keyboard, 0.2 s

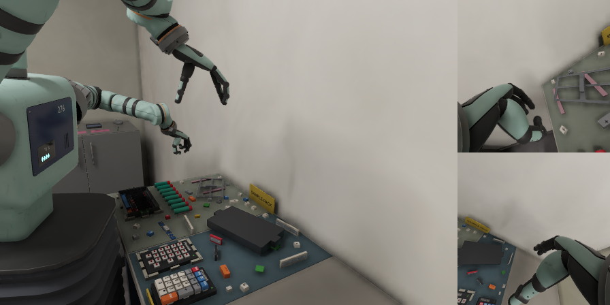R -59 72 614, 0 100 0, 99 0 12, 81, tips 13 -10 103, 18 89 104, 3 90 105. L -186 356 1093, 0 100 0, -65 0 -76, 9, tips 14 -24 90, 15 -54 91, 5 -37 62. Base. Camera 1297, 1 30 95, 100 -2 0

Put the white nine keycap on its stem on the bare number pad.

L> a3 f31 w7 q5 z2
